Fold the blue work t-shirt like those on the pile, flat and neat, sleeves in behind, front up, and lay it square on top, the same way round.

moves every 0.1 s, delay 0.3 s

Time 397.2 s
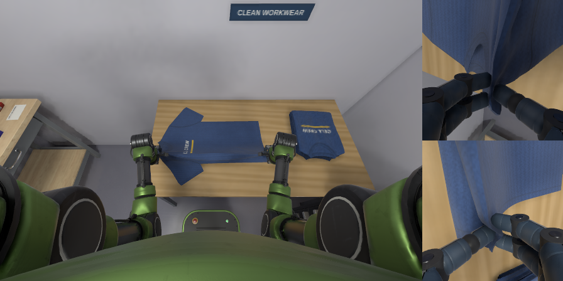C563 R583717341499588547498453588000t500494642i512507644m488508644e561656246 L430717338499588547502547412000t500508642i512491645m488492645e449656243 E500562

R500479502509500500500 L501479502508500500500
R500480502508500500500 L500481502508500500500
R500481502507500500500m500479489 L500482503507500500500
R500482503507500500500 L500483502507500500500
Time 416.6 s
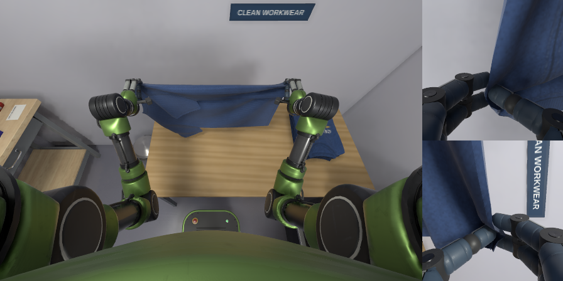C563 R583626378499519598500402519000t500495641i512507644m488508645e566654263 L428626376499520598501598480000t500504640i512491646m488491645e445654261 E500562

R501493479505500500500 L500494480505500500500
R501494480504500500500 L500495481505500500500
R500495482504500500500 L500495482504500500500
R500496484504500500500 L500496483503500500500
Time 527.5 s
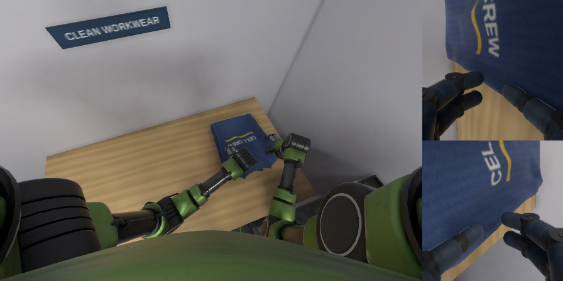C563 R581698350479565573481424563019t500481645i512517647m488518647e559656240 L527698333478565573518576437019t500519646i512482646m488482646e465654253 E500562

L499499500
hold
Rt500498500i500502500m500501500 L498499499t500501500i500499500m500499500
R500498499499498499500 L496497497
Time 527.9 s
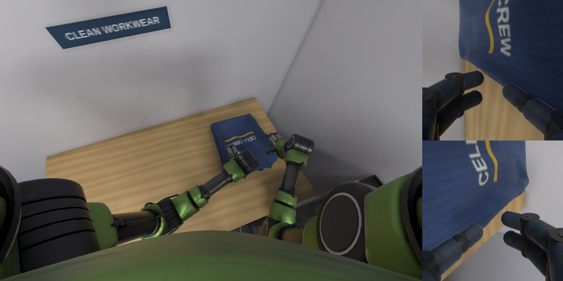C562 R581695350478562575482421559019t500481645i512517647m488518647e558656239 L527695333478562576517579441019t500519646i512482646m488482646e465654253 E500562

R501497499497496499500t500497500i500503500m500502500 L493495495t500503500i500497500m500497500
R502496499496495499500 L490494494501501500500t500502500m500498500
R502496499495494499500t500497500i500503500m500503500 L488493494t500503500i500497500m500497500
R502496499495493498500 L487492494501502500500
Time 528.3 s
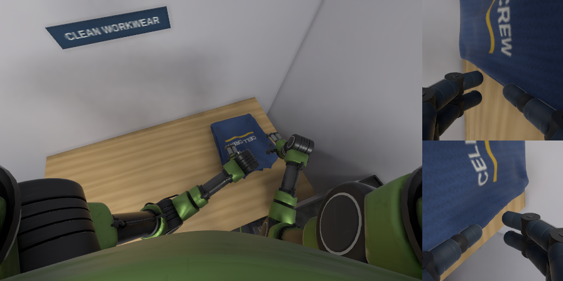C563 R581695350477562575482421559021t500480645i512519647m488519647e558656239 L527694333478561576517579441020t500519646i512482646m488482646e465654252 E500562

R502496499495492498500t500497500i500503500m500504500 L486491493501502500500t500503500i500497500m500497500
R503496499494492497500 L485491492
R503496499494491497500t500497500i500504500m500504500 L484490491501502500500t500504500i500496500m500496500
R503495499494490497500i500503500 L483491491501502501500
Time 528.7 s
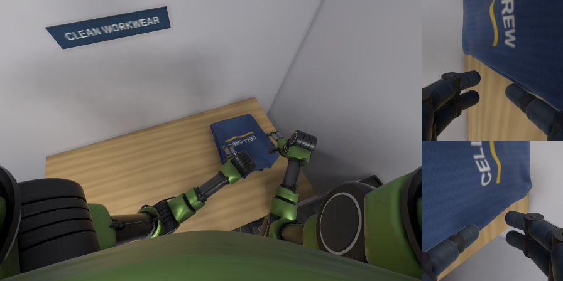C563 R581694350474565571478424561026t500477645i512521647m488521647e560656243 L524692331478561576516579442026t500522646i512479646m488479646e461655250 E500562

R503496499494490497500t500496500i500504500m500503500 L483491491502502501500t500504500i500496500m500496500
R503496499493490496500 L481491491
R503497499493489496500t500497500i500503500m500503500 L480491490501502500500t500503500i500497500m500496500
R503497500493488495500t500498500 L479491491
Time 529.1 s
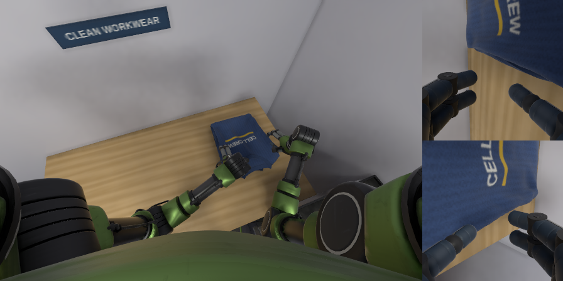C563 R583693350469571563468430564034t500474645i512525647m488525647e562656248 L518689328481560578515580442033t500526646i512475646m488475647e456656247 E500562

R503498499493488495500t500497500i500503500m500503500 L478492491500502500500t500503500i500497500m500496500
R503498499493488494500 L477493491501502500500m500498500
R504499499493487494500t500497500i500503500m500503500 L476493490501502500500t500504500i500496500m500497500
R504499499493487494500 L475493490500502500500
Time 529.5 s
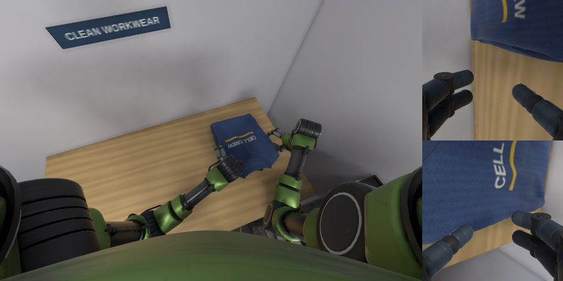C563 R584692350464577552456437564040t500471645i512528647m488528647e564656254 L512686325482559579513581442040t500529646i512472646m488472647e450656243 E500562

R504499499493487493500t500497500i500503500m500503500 L475493490500502500500t500504500i500496500m500496500
R504499499493486493500t500498500 L475493490500502500500
R504499499493486492500t500497500i500503500m500503500 L474494490500502500500t500503500i500496500m500496500
R504499499493486492500t500498500 L473493490500502500500
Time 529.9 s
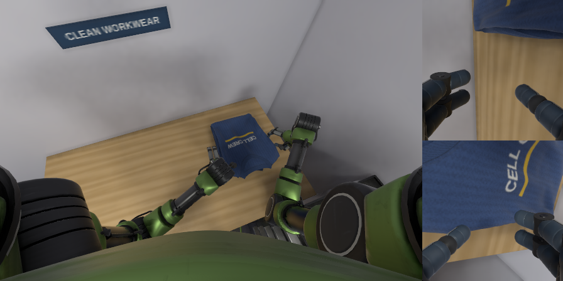C563 R585692350463584540443445561046t500468645i512531647m488531647e566655259 L504684322484559579512581442047t500533646i512468646m488469647e444656237 E500562

R503500499494486492500t500498500i500502500m500503500 L473494490500502500500t500504500i500496500m500496500
R503500499495485492500i500502500 L473493489500502500500t500503500
R503500499495485491500t500498500i500502500m500502500 L473494489500502500500t500504500i500496500m500496500
R503500499495485491500 L473494489500502500500
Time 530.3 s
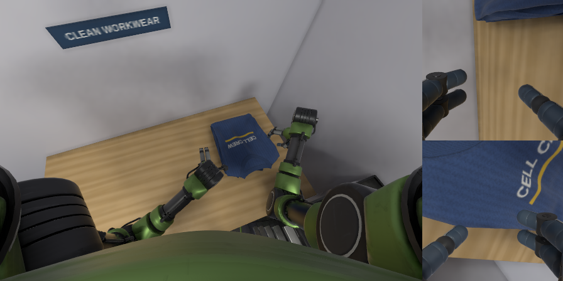C563 R587692349465590527429456555051t500465645i512534647m488534647e567654264 L495682319487559579510581442054t500536646i512465646m488465647e437655231 E500562

R503500499496485491500t500497500i500502500m500502500 L473494489500502501500t500503500i500497500m500497500
R503500499497485492500t500498500i500502500 L473495489500502501500
R503500498497485492500t500498500i500503500m500503500 L473495489500502500500t500503500i500497500m500497500
R503501498498485492500 L473495490500502500500
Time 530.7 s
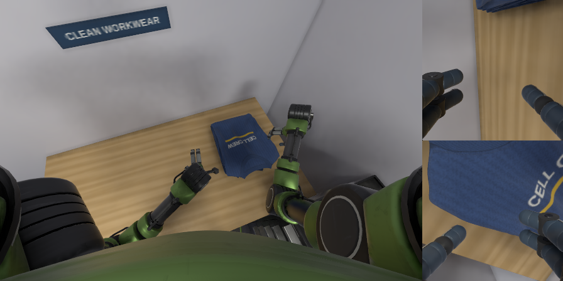C563 R589692349471594515416467543055t500463645i512535647m488536647e567653267 L487680316489559580509580441061t500540646i512461646m488461647e430653224 E500562

R502501498498485492500t500498500i500502500 L474495490500502500500t500503500i500497500m500497500
R501501498499485493500m500502500 L474496490500502500500
R501501498499485493500t500498500i500502500 L475497490500502500500t500503500i500497500m500497500
R501501497499485494500 L475497490t500502500
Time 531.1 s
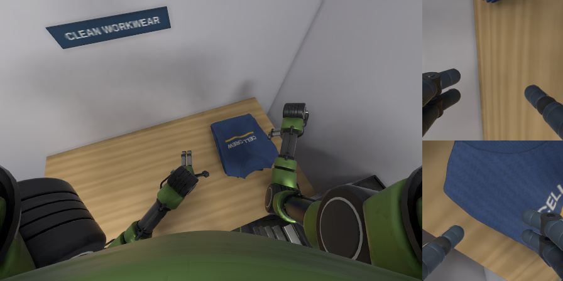C563 R590693349477597508408476530059t500461645i512537647m488537647e566653268 L479678313491560580507580441066t500542646i512459646m488459647e426649215 E500562

R502501497499486494500t500498500i500502500m500502500 L476497490500502500500t500502500i500498500m500498500
R502501497500486494500 L477497490
R501502497500486494500t500498500i500502500m500502500 L478497491500501500500t500502500i500498500m500498500
R501502498500487495500 L479498491500501500500
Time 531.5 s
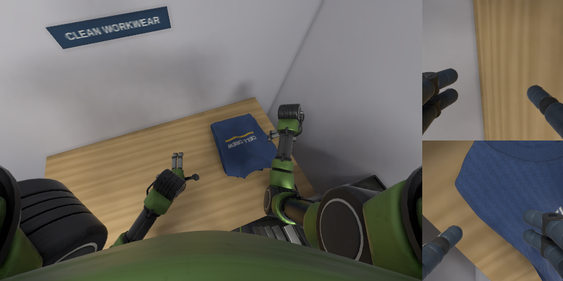C563 R591693348485599502402485511063t500459645i512539647m488539647e565653266 L469677309493560580506580440072t500546646i512456646m488456647e425645205 E500562

R501502498501487495500 L479498492499501500500i500498500m500498500
R501501498501488496500i500501500m500501500 L480499492499501500500t500501500
R501501497501488496500t500499500i500501500m500501500 L481499492499501500500t500501500
R501501498501489496500 L482499493i500499500m500499500
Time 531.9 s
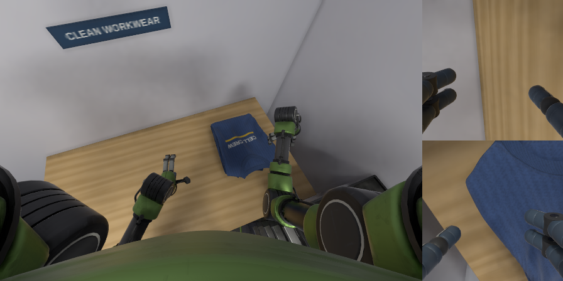C562 R591694348492600499400492495066t500458645i512541647m488541647e564654264 L461676306494560580505580440076t500547646i512454646m488454647e428641195 E500562

R501502497501490497500t500499500i500501500m500501500 L483499493500501500500t500501500
R500502498501491497500i500501500m500501500 L485499494i500499500m500499500
R500501498501492498500 L487499494500501501500
R500500498500494498500 L492499496
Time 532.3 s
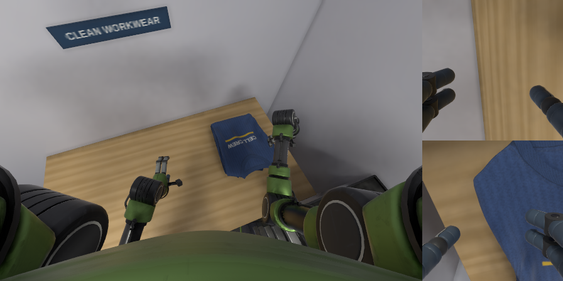C562 R592695347497600500402497480068t500457645i512542647m488542647e563655260 L454676304496561579504579439077t500548646i512453646m488453647e437638187 E500562

R500500499
hold
hold
hold
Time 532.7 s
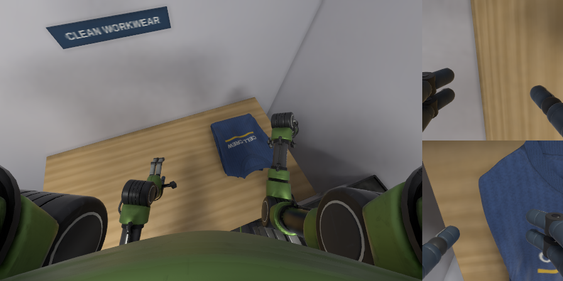C562 R592695347500600500404500471069t500456645i512542647m488542647e562655258 L450676302496561579503579439079t500549646i512453646m488453647e445636183 E500562

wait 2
R500501499t500503500i500498500m500498500
R499503499t500507500i500495500m500495500
R498505499t500503500i500498500m500498500
R497506499t500499500m500500499
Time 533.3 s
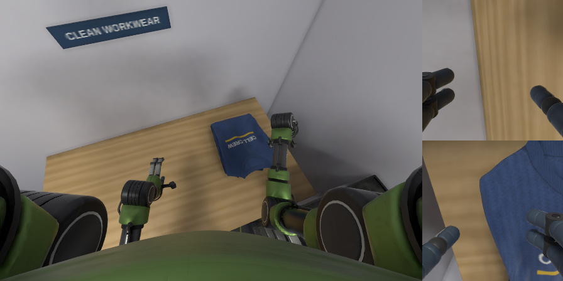C562 R592695347500600500405500470069t500457645i512542647m488542647e562655258 L450676302496561579503579439079t500549646i512453646m488453647e445636183 E500562

R497506499501500500500i500501500m500502500
R497506499t500499500m500501500
R497506500t500499500
R497506500
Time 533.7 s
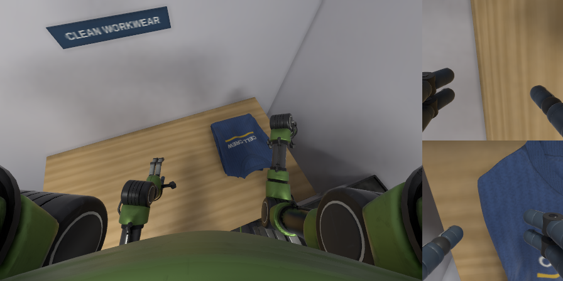C562 R591697347500600500405500470063t500460645i512540647m488540646e562655257 L450676302496561579503579439079t500549646i512453646m488453647e445636183 E500562

R498506500
R498506500
R497506500
R497506500
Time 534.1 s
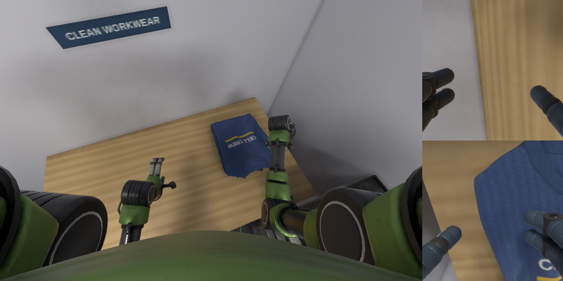C562 R590700347500600501405500470065t500458645i512540647m488541647e562655257 L450676302496561579503579439079t500549646i512453646m488453647e445636183 E500562

R497506499
R498507499
R499507499
R499507499
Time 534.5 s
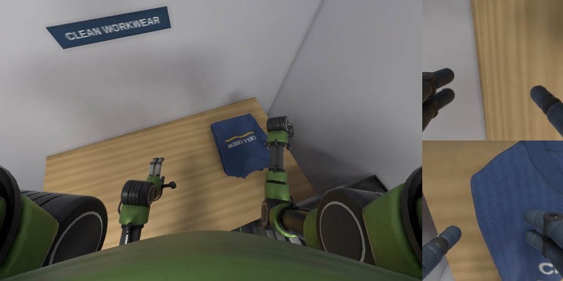C562 R590702347500600501405500470065t500458645i512540647m488541647e562655256 L450676302496561579503579439079t500549646i512453646m488453647e445636183 E500562

R499506499
R499506499
R500507499
R500507499
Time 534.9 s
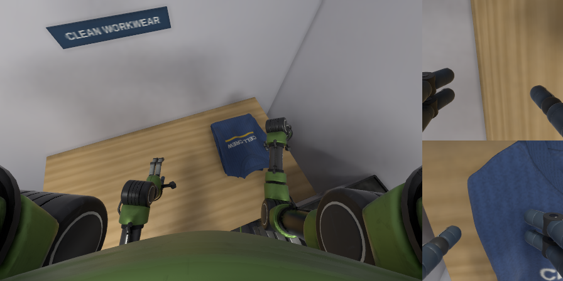C562 R589704347500600501405500470065t500458645i512540647m488541647e562655256 L450676302496561579503579439079t500549646i512453646m488453647e445636183 E500562

R500507499
R500506500
R500505500
R500505500
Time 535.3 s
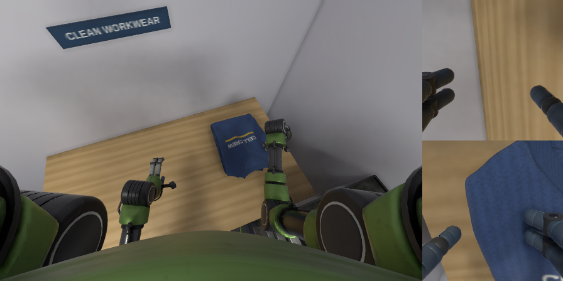C562 R589707347500600501405500470065t500458645i512540647m488541647e562655256 L450676302496561579503579439079t500549646i512453646m488453647e445636183 E500562

R500504499
R500504499
R500503499
R500502499
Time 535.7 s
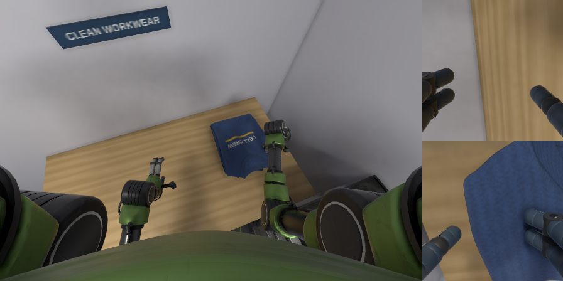C562 R589709347500600501405500470065t500458645i512540647m488541647e562655256 L450676302496561579503579439079t500549646i512453646m488453647e445636183 E500562

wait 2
R499501499t500501500i500499500
R498500499t500507500i500495500m500495500
R497500499t500503500i500497500m500497500
R497500498t500508499i500494499m500493499
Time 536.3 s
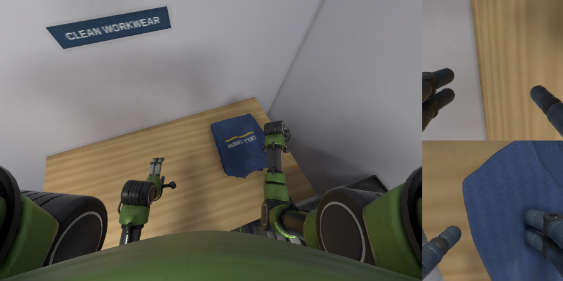C562 R589710347500600501405500470065t500458645i512540647m488541647e562655256 L450676302496561579503579439079t500549646i512453646m488453647e445636183 E500562

R497500498500500500500t500518496i500485497m500485497
Rt500503500i500496500m500495500
R498500499t500506500i500494500m500495500
R497500499t500510498i500491499m500491499
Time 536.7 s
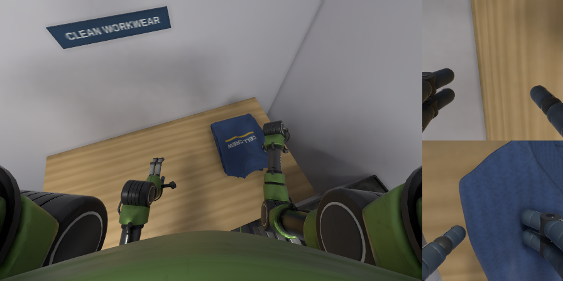C562 R588710347500600501405500470054t500465645i512536646m488536646e562656256 L450676302496561579503579439079t500549646i512453646m488453647e445636183 E500562

hold
R497500498t500509498i500492499m500492499
R498500498t500502500i500496500m500496500
R497500498t500499502m500499501
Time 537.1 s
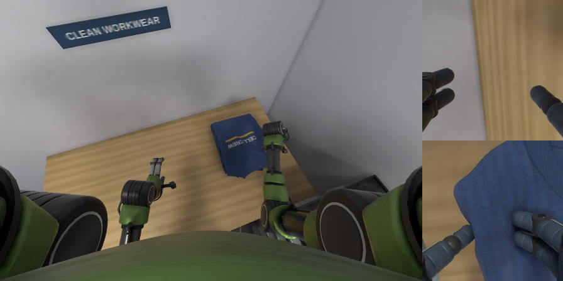C562 R587710346500600501405500470032t500477643i512526645m488526645e561656255 L450676302496561579503579439079t500549646i512453646m488453647e445636183 E500562

Rt500497502i500501501m500501501
R497499499t500495502i500503501m500502501
R497500499t500494502i500504502m500503502
R497500499t500497501i500503501
